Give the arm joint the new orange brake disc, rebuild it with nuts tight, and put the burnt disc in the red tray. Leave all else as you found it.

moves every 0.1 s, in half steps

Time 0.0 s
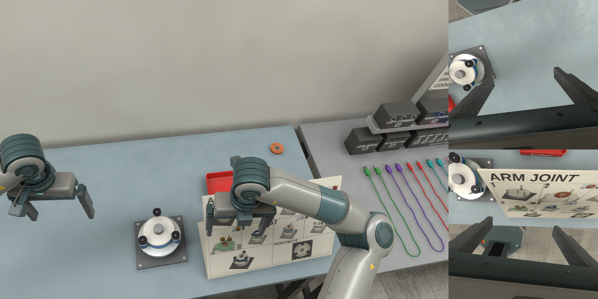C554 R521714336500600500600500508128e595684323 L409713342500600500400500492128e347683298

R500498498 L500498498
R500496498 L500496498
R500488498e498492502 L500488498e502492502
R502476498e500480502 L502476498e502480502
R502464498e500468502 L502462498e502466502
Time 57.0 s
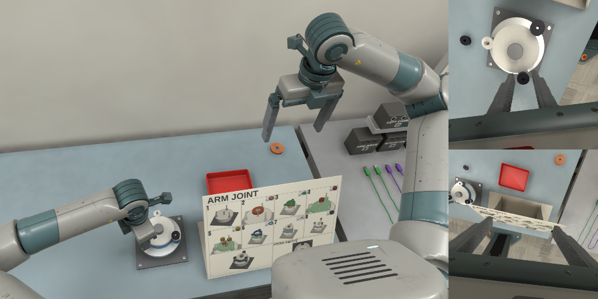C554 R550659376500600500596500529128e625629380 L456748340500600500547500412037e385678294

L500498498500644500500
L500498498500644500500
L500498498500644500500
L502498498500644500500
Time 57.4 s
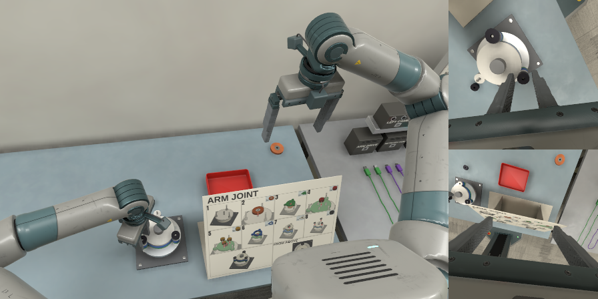C554 R550659376500600500596500529128e625629380 L456748340500600500464500407037e385673296

L502498498500644500500e498474510
L502498498500644500500
L500498498500644500500
L501498496498644500500
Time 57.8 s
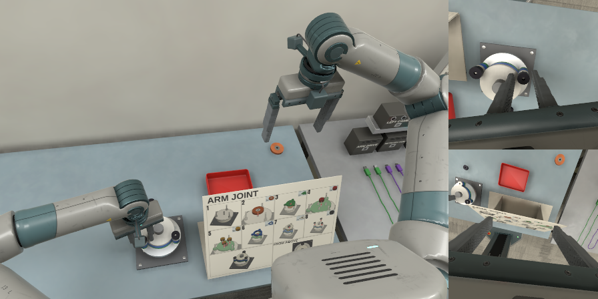C554 R550659376500600500596500529128e625629380 L456748340500600500406500466037e384669297

L500498498500644500500
L500498498500644500500e502476511
L500498498500642500500
L500498498500610500500
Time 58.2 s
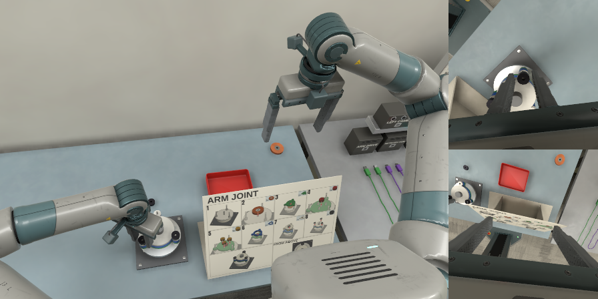C554 R550659376500600500596500529128e625629380 L456748340500600500412500548037e384665298

L500498498500564500500
hold
hold
hold
hold
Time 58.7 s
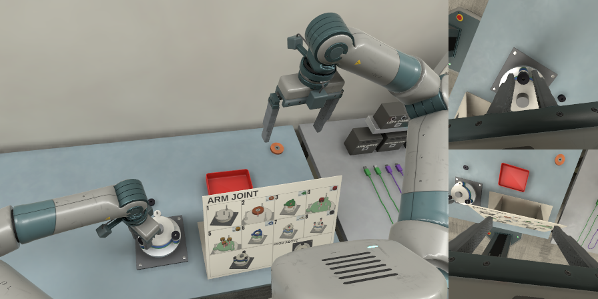C554 R550659376500600500596500529128e625629380 L456748340500600500422500563037e384664298

L502498498500452500463
L502498498500406500500e500512498
L502498498500370500500
L502498498500360500500
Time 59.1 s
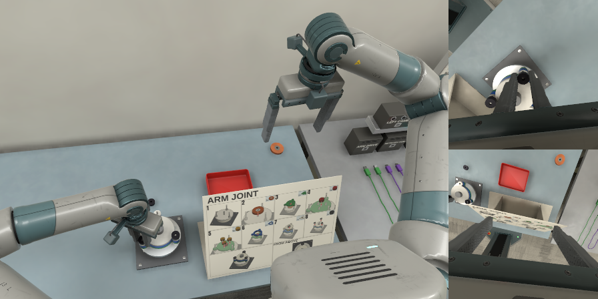C554 R550659376500600500596500529128e625629380 L456748340500600500403500525024e384666298

L500498498500356500500
L500498498500356500500e505522497
L500498498500356500500
L500498498500356500500
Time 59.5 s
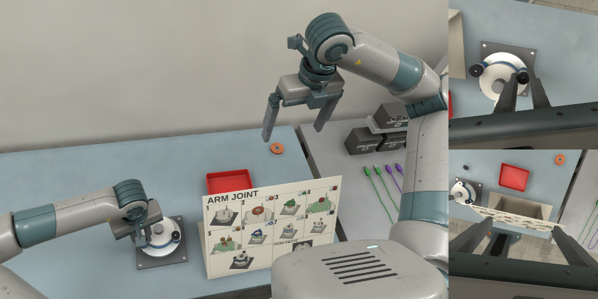C554 R550659376500600500596500529128e625629380 L456748340500600500417500444024e384670296

L500498498500356500500
L500498498500356500500e505522497
L500498498500356500500
L500498498498356500500
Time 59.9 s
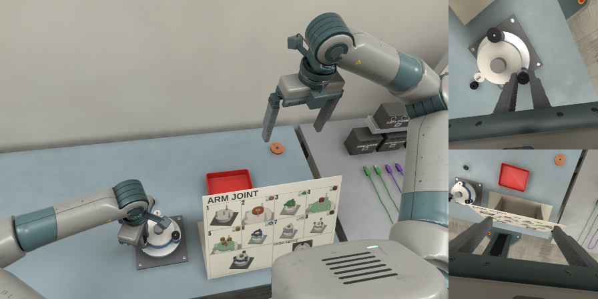C554 R550659376500600500596500529128e626629380 L456748340500600500488500401024e385674295

L500498498498354500500
L500498498500354500500e505522497
L500498498500356500500
L500498498500356500500
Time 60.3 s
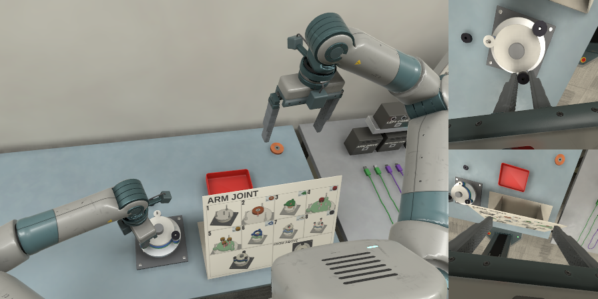C554 R550659376500600500596500529128e625629380 L456748340500600500568500426024e385678294

L500498498500356500500
L500498498500356500500
L500498498500356500500e507520497
L500498498500356500500
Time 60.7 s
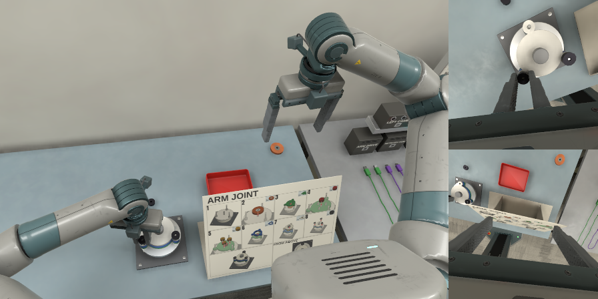C554 R550659376500600500596500529128e625629380 L456748340500600500600500503024e386683293

L500498498500356500500
L500498498500356500500
L500498498500356500500
L500498498500356500500
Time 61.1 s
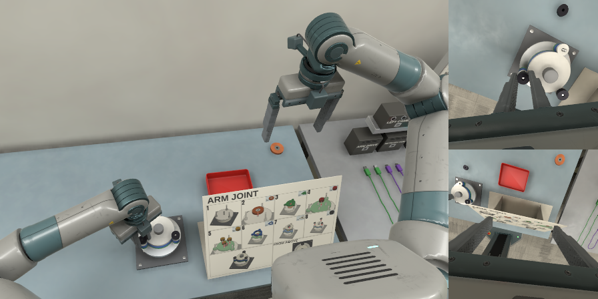C554 R550659376500600500596500529128e625629380 L456748340500600500571500570024e387687291

L502498498500358500500e511526498
L502498498500394500500
L502498498500444500515
L502498498500516500513
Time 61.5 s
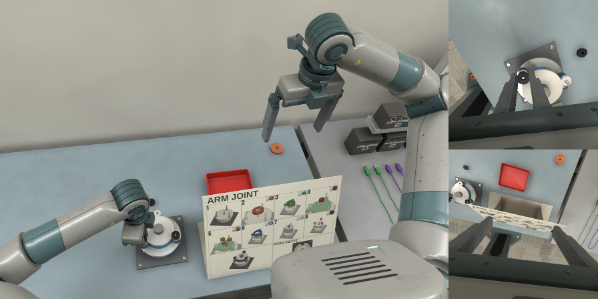C554 R550659376500600500596500529128e625629380 L456748340500600500503500600024e388691291

L500498498500578500500
L500498498500620500500
L500498498500638500500
L500498498500644500500e492468511
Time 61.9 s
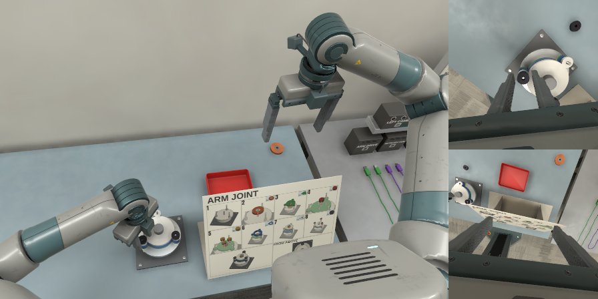C554 R550659376500600500596500529128e625629380 L456748340500600500547500588037e387688291

L500498498500644500500
L500498498500644500500
L503498496500644500500
L502498498500644498500
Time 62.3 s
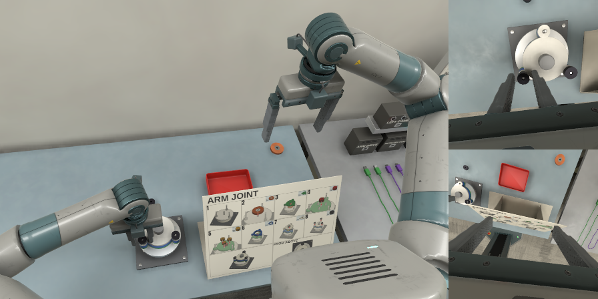C554 R550659376500600500596500529128e625629380 L456748340500600500598500522037e386683293

L500498498500644498500e495470507
L500498498500644500500
L500498498500644500500
L500498498500644500500
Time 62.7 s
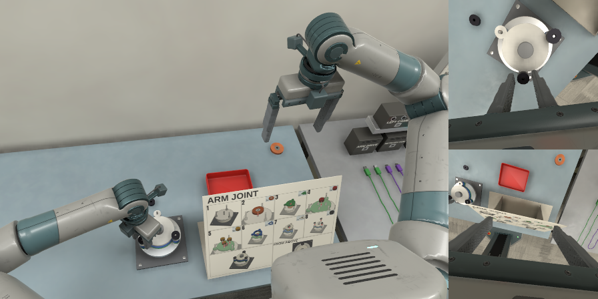C554 R550659376500600500596500529128e625629380 L456748340500600500574500432037e385678294

L500498498500644500500
L500498498500644500500e496470510
L502498498500644500500
L502498498500644500500
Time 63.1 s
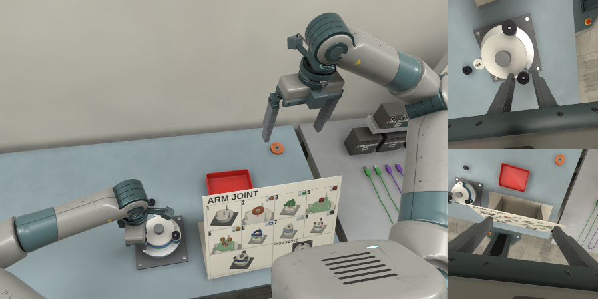C554 R550659376500600500596500529128e625629380 L456748340500600500508500400037e385674295

L502498498500644500500
L500498498498644500500
L500498498500644500500
L500498498500644500500e500474510
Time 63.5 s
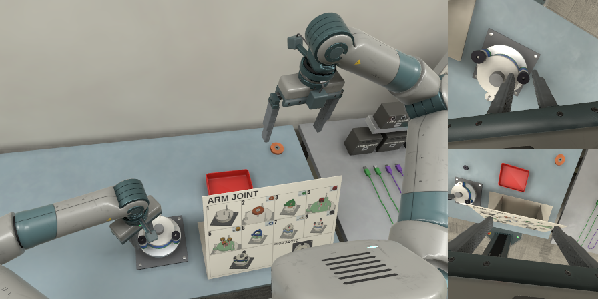C554 R550659376500600500596500529128e625629380 L456748340500600500430500429037e384670297

L500498498500644500500
L500498498500644500500
L500498498500644500500
L500498498500644500500
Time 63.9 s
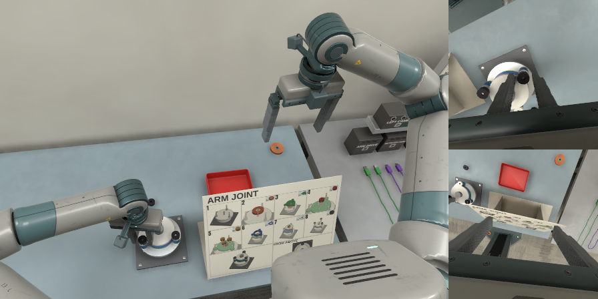C554 R550659376500600500596500529128e625629380 L456748340500600500401500517037e384666298

L500498498500614500500e504478511
L502498498500568500500
hold
hold
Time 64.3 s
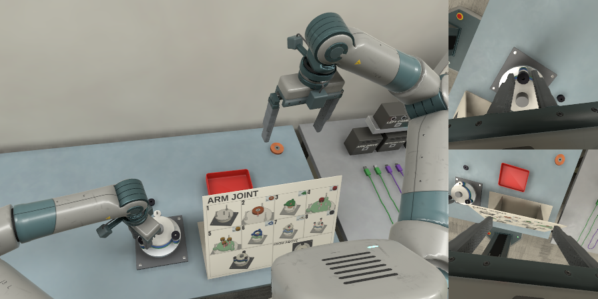C554 R550659376500600500596500529128e625629380 L456748340500600500422500563037e384663299

L500498498
hold
L500498498500490500463
L500498498500448500500
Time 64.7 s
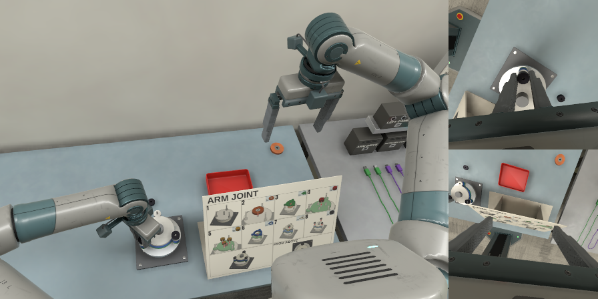C554 R550659376500600500596500529128e626629380 L456748340500600500420500560025e384663299

L500498498500404500500
L500498498500372500500
L500498498500360500500
L500498498500356500500e503520496
